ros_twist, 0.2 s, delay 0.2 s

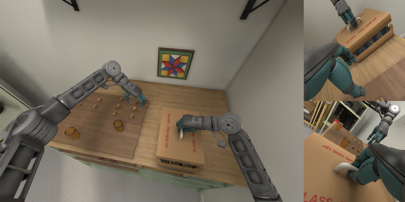R 527 -62 1030, 9 26 -96, 12 96 26, 0, tips 17 46 122, 24 52 125, 7 48 123, -10 38 58. L 614 212 1062, 0 1 -100, 4 100 1, 70, tips 15 -4 125, 24 -89 126, 6 -89 125, -10 -40 66. Base. Camera 235 19 1572, 62 16 -77, 24 -97 0

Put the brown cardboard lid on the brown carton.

right_twist: {linear: {x: 0.000, y: 0.000, z: 0.000}, angular: {x: 0.00, y: 0.00, z: 0.00}}
right_gripper: {position: 0.000}
right_thumb: {thumb_x: 0.000, thumb_y: 0.000, thumb_z: 0.000}
right_index: {index_x: 0.000, index_y: 0.000, index_z: 0.000}
right_middle: {middle_x: 0.000, middle_y: 0.000, middle_z: 0.000}
right_ring: {ring_x: 0.000, ring_y: 0.000, ring_z: 0.000}
left_twist: {linear: {x: 0.000, y: 0.000, z: 0.000}, angular: {x: 0.00, y: 0.00, z: 0.00}}
left_gripper: {position: 0.070}
left_thumb: {thumb_x: 0.000, thumb_y: 0.000, thumb_z: 0.000}
left_index: {index_x: 0.000, index_y: 0.000, index_z: 0.000}
left_middle: {middle_x: 0.000, middle_y: 0.000, middle_z: 0.000}
left_ring: {ring_x: 0.000, ring_y: 0.000, ring_z: 0.000}
cmd_vel: {linear: {x: 0.000, y: 0.000}, angular: {z: 0.00}}
